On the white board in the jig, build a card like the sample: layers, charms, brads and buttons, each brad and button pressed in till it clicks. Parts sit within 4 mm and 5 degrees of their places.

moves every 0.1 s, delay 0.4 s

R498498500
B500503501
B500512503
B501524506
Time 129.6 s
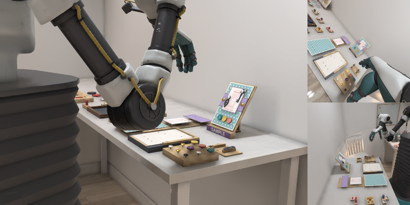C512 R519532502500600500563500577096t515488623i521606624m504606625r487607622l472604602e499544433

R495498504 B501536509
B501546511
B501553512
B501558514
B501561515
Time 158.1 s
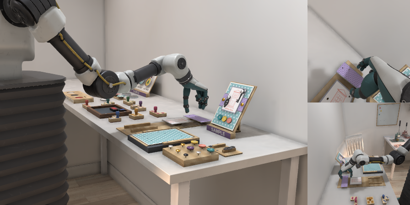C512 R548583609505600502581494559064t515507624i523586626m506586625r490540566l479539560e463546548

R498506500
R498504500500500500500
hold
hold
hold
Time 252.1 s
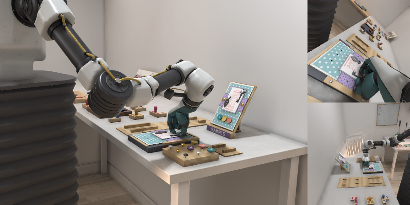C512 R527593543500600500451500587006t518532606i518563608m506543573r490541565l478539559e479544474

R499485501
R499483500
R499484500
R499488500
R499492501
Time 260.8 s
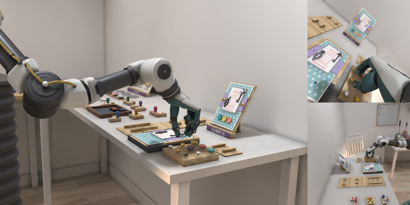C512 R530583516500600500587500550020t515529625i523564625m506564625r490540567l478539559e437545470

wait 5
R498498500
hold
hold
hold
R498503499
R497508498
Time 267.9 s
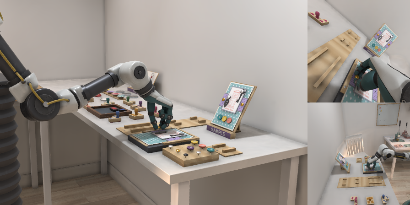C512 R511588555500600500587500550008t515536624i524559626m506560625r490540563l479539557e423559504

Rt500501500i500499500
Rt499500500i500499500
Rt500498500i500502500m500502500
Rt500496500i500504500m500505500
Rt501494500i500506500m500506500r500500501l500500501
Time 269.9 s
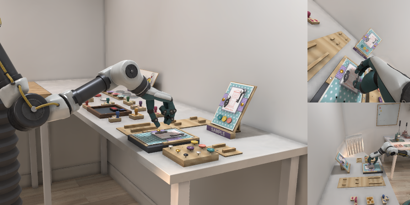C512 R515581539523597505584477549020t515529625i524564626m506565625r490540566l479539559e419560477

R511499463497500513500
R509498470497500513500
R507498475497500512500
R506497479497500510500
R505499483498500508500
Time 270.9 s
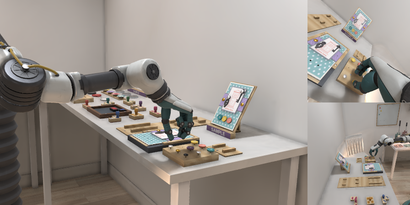C512 R525581503503600501587497550020t515529625i524564626m506565625r490540566l479539559e434534448

R499502500
hold
hold
hold
hold
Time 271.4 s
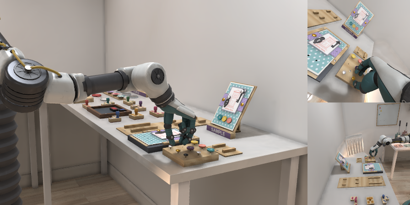C512 R526584501500600500587500550020t515529625i524564626m506565625r490540566l479539559e434536450

hold
R498503501
R498509501
R499510501
R500508500
R499506500
R499503500
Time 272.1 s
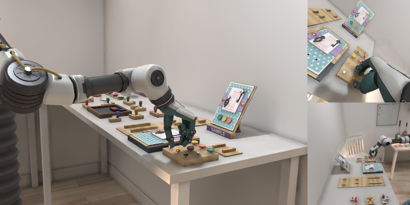C512 R525587501500600500587500550020t515529625i524564626m506565625r490540566l479539559e433537451

hold
hold
hold
hold
hold
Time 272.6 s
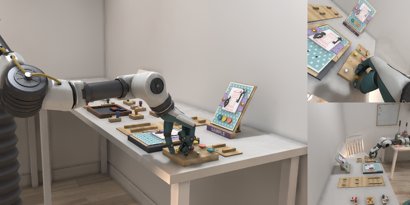C512 R525590501500600500587500550020t515529625i524564626m506565625r490540566l479539559e432539453

Rt500506500i500494500m500495500
hold
Ri500493500m500495500
Rt500504500m500495500
Rt500503499i500497499m500499500r500500499
Rr500500498l500500498
R499495501i499498499
R499489501t501502499r500501498
R499483505
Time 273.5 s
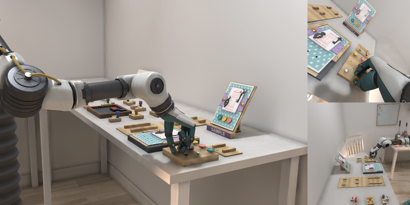C512 R525590501500600500587500550008t515535625i524558626m506558625r490540566l479539559e432539453

R498481512
R498484524
R498490536
R498494542
R498495542
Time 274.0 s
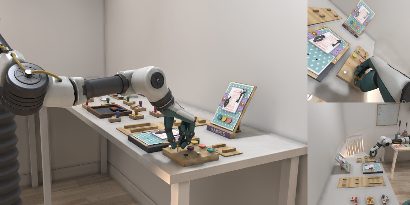C512 R525585503500600500587500550009t515535624i524558626m506559625r490541563l479539557e434538452

R498496538
R498496532
R498497526501500500500
R498497522
R498500516
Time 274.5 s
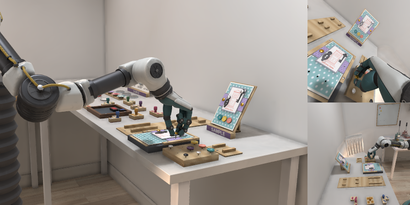C512 R524582523500600500587500550009t515535624i524558626m506559625r490541563l479539557e434549473

R499503509
R499505503
R499504500
hold
hold
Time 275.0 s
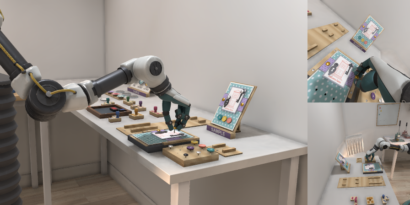C512 R524582533500600500587500550009t515535624i524558626m506559625r490541563l479539557e434552484

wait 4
R498501501499500499500
R497504501
R497504500
R499502500
R499500500
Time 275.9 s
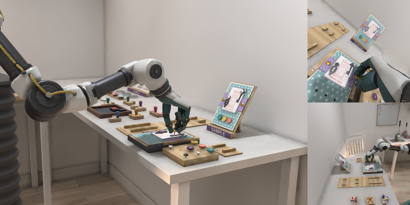C512 R524584533500600500587500550009t515535624i524558626m506559625r490541563l479539557e434552484

hold
hold
hold
hold
hold
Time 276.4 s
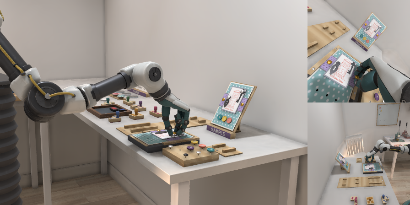C512 R524586533500600500587500550009t515535624i524558626m506559625r490541563l479539557e433553485

R499499499
R499500499
R499501500
R498501501
R498500501
R499501500
R499502500
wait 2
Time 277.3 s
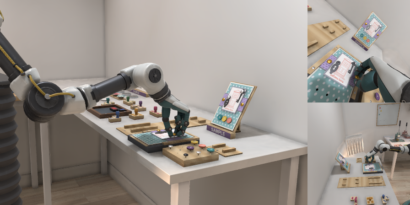C512 R524587533500600500587500550009t515535624i524558626m506559625r490541563l479539557e432553485

hold
Rr500500499l500500499
R499499500t500501500i500499500
Rt500499500i500501500m500501500r500500501l500500501
Rt500497500i500503500m500504500r500500501l500500501
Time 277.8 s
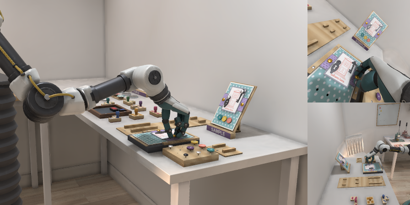C512 R524588533500600500587500550009t515535624i524558626m506559625r490541563l479539557e432553485

Rt500495500i500505500m500506500
Rm500504500
Ri500504500r500500501l500500501
Rr500500502l501500501
R498496500l501500501
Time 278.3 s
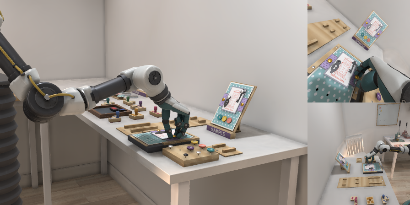C512 R524589533500600500587500550013t514533624i524560626m506561625r490541564l478539558e432553485

R498490500r500499501
R498483499500500499500l500500501
R498480496501500495500t501500500
R496483491502500490500i500499499
R494489486502500486500
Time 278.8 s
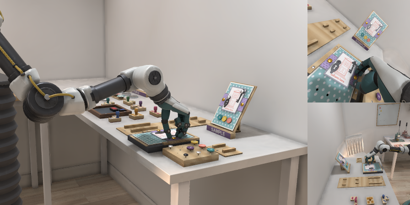C512 R524588533500600500587500550020t514530624i524565626m506564625r490541565l479539559e432553484

R493494483503500484500
R492497477503500484500
R492497472503500487500r500500501
R494497473501500498500
R496498478499500509500
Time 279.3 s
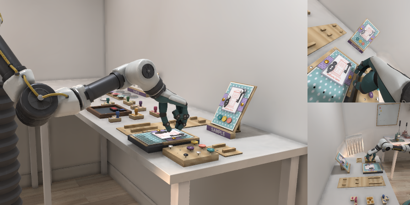C512 R523581528516599502586485549019t515530624i524564625m506564625r490540566l479539560e427554471

R499498484497500514500
R499499488497500514500
R499498491498500512500
R499498492498500510500
R499500493498500508500
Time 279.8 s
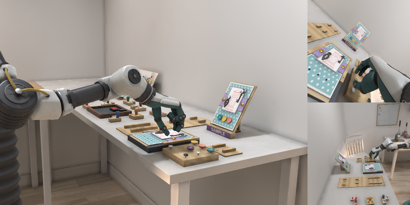C512 R521580516521598504585480549019t515530624i524564625m506564625r490540566l479539560e427545453

R499502495499500506500
R498505498
R499507500500500501500
R499507500
R499504500
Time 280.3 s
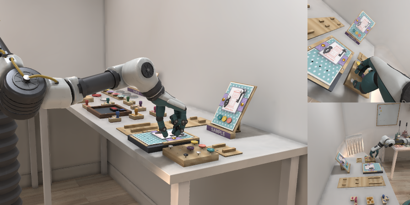C512 R520581511502600500587498550019t515530624i524564625m506564625r490540566l479539560e432541453

hold
R499499501
hold
hold
hold
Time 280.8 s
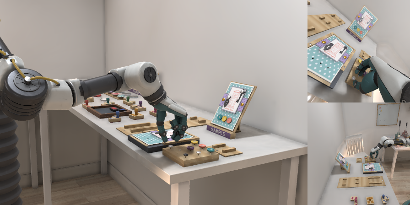C512 R520585510500600500587500549019t515530624i524564625m506564625r490540566l479539560e431542454

R499503500
R500508500
R500510500
R500508501
R499506501
R499503500
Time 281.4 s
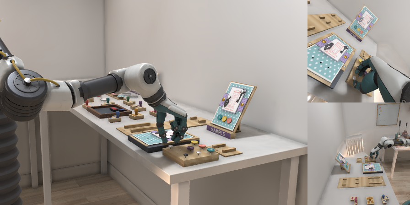C512 R520587510500600500587500549019t515530624i524564625m506564625r490540566l479539560e431543456

hold
hold
hold
hold
hold
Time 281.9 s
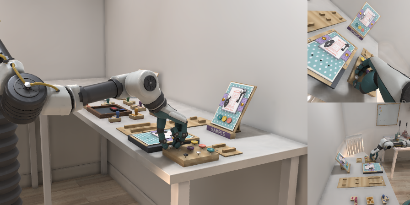C512 R520590510500600500587500549019t515530624i524564625m506564625r490540566l479539560e430545457

Rt500504500i500496500m500495500
hold
Rt500504500i500496500m500495500
Rt500504500i500496500m500495500
Rt500504500i500496500
Rt499500500i499500500m500499500
Rt500502499m500500499r500500498l500500499
Ri500501500l500500498
R499495501t500504499i500498500m500497499r500500497
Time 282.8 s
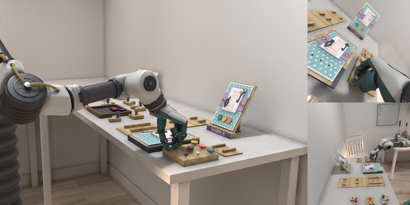C512 R520590510500600500587500549009t515534624i524559625m506558626r490540566l479539560e430545457

R499488501i500497500r500501498l500501498
R498482507
R497481519
R496484534i500498499
R496489547499499500500r499500499
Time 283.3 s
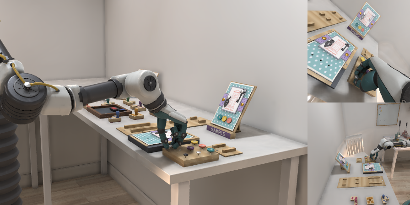C512 R520589510500600500587500549008t515535624i524559626m506557625r491540564l478539558e430544456

R496493553
R496495552
R496496545
R495495540
R496496533
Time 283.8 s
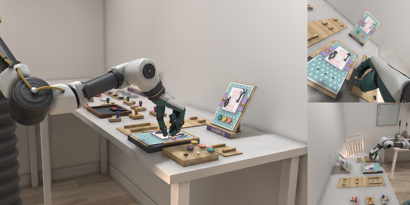C512 R519582525500600500587500550008t515534624i524558625m506556625r490541563l478540557e431552475

R497496528
R497499520
R498503512
R498505506
R499504502
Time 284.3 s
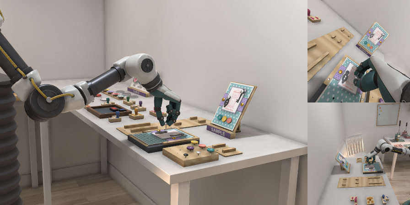C512 R517581547500600500586500550008t515534624i524558625m506556625r490541562l478540557e430556498

hold
hold
R498499500
hold
hold
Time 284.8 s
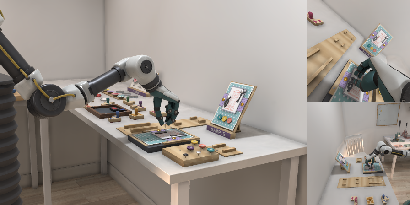C512 R517583552500600500586500550008t515534624i524558625m506556625r490541562l478540557e429556502

hold
R499500500
R499502500500501500500
R499502500
R499501500t501504499m500499500
hold
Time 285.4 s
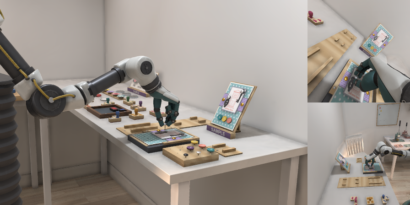C512 R516583552500600500587500550008t515534624i524558625m506556625r490541562l478540557e428556502

hold
hold
hold
hold
R499499500
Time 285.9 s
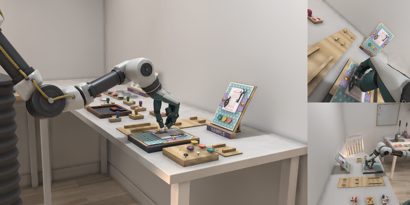C512 R517585552500600500587500549008t515535624i524558625m506557626r490541562l478540557e428556502

R499500500
R499501500
R498502500
R498503500
R499503500
R499502500
hold
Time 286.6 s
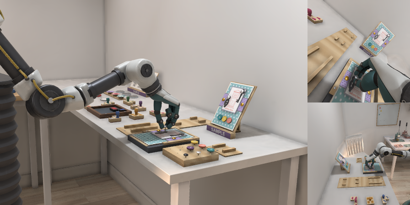C512 R517586551500600500587500549008t515535624i524558625m506557626r490541562l478540557e428556502

hold
hold
Rt500502500i500499500m500499500
Rt500499500i500499500m500499500
Rt500498500i500502500m500502500
Rt500496500i500505500m500505500
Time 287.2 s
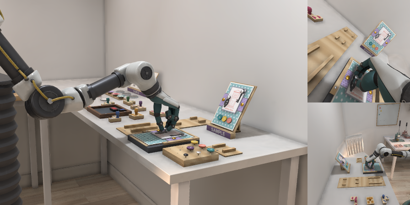C512 R517587551500600500587500549008t515535624i524558625m506557626r490541562l478540557e427557502

Rt500495500i500507500m500509500r500500501l500500501
Rt500497500i500504500m500506500r500500502
Rm500503499
Rr500500502l501500501
R499494500r500500502
R499486500
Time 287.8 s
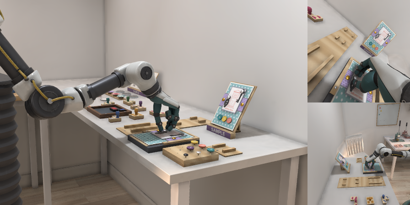C512 R517587551500600500587500549019t515530625i524564625m506563626r490541563l478540557e427557502

R501480495501500497500l500499501
R504480485502500493500
R507487474502500489500
R510493465503500485500
R512497460503500483500
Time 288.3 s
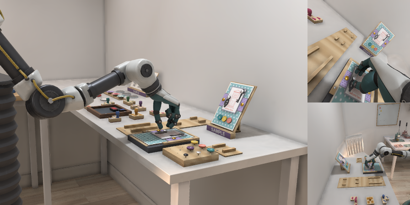C512 R517583551501600500587499549020t515529624i524564625m506564625r490540566l479540559e428556501

R514498455503500484500
R516498453502500489500
R518498453
R519498454499500503500
R519498457498500509500
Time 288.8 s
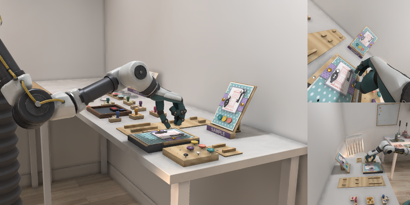C512 R525580533526596505584475549020t515529624i524564625m506565625r490540566l478539559e425556476

R517498463498500512500
R514498468498500513500
R511498474497500512500
R510498478497500511500
R508500482498500509500
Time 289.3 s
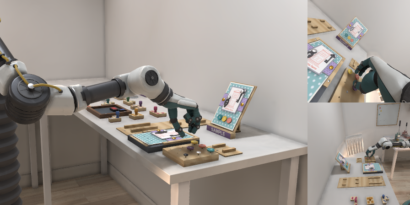C512 R535580510520598504585481549020t515529624i524564625m506565625r490540566l478539559e433543459

R506501486499500506500
R503504491499500504500
R500506496
R498506500
R498504501
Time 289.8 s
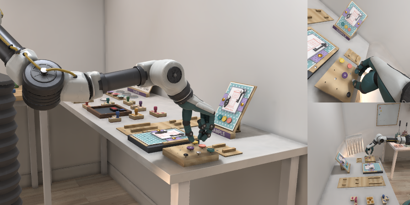C512 R540581498502600501587498550020t515529624i524564625m506565625r490540566l478539559e441537462

R499502501
hold
hold
hold
hold
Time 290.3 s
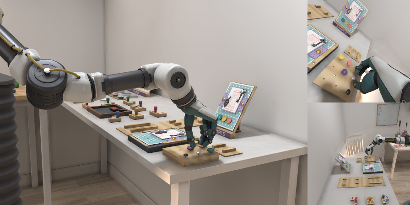C512 R540584497500600500587500550020t515529624i524564625m506565625r490540566l478539559e442537464

hold
R498503500
R499508499
R499510499
R499508500
R498506501
R498503501
hold
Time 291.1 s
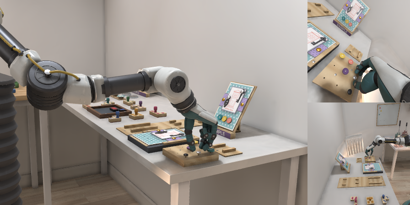C512 R540588497500600500587500550020t515529624i524564625m506565625r490540566l478539559e442538466

R499498500
hold
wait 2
Rt500505500i500495500m500495500
hold
Rt500505500i500494500
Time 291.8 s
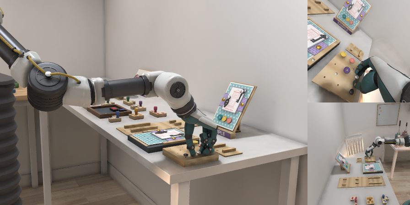C512 R540590497500600500587500550020t515529624i524564625m506565625r490540566l478539559e441539467

Rt500505500i500495500m500495500
Rt500503499i499498499m500499499
Rr500500498l501500499
R498494500m500501500l501500498
R498487500r500500497
R498482505
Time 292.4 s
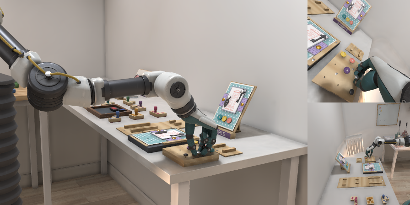C512 R540590497500600500587500550008t515535625i524558626m506558625r490540566l478539559e441539467

R496481515
R493484529
R490490542
R489494550
R489495551
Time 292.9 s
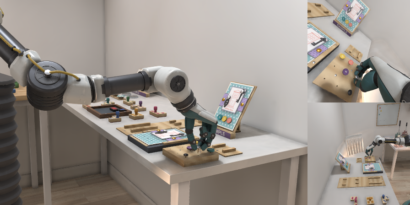C512 R540584500500600500587500550009t515535624i523559625m506559625r490540563l479539557e442538466

R490495550
R490495545
R491495540
R492496534
R493496529
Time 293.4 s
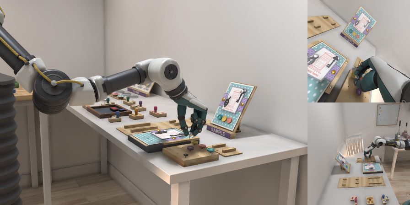C512 R535582524500600500587500550009t515535624i523559625m506559625r490540563l479539557e440546482

R494496525
R495499518
R497503510
R498506503
R498504501
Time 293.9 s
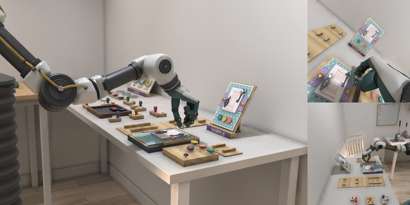C512 R531580541500600500587500550009t515535624i523559625m506559625r490540563l479539557e439548497

R498502500
hold
hold
hold
hold
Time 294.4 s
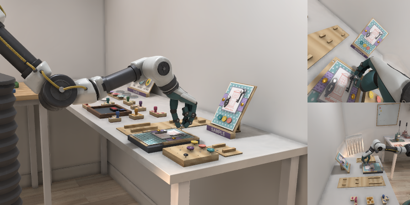C512 R530583544500600500587500550009t515535624i523559625m506559625r490540563l479539557e438549499

hold
R499500500499500499500
R499501500498500498500
R498502501498500498500
R498501501499500498500
R499501500
R499500500
R499499500499500500500
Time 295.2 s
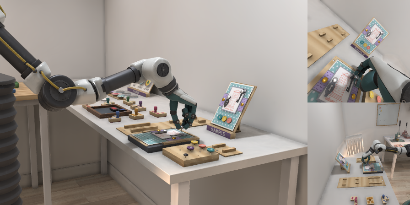C512 R530584544502600498587500550009t515535624i523559625m506559625r490540563l479539557e437550500

hold
hold
hold
hold
R499499500t499501500l500501499
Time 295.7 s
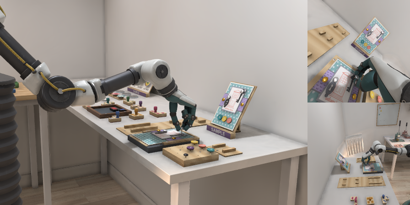C512 R530585544503600497587499550009t515535624i523559625m506559625r490540563l479539557e437550501

R499500500
R499501500
R498502500t500502499
R498503500m500499499
R499503500
R499502500t501502500
hold
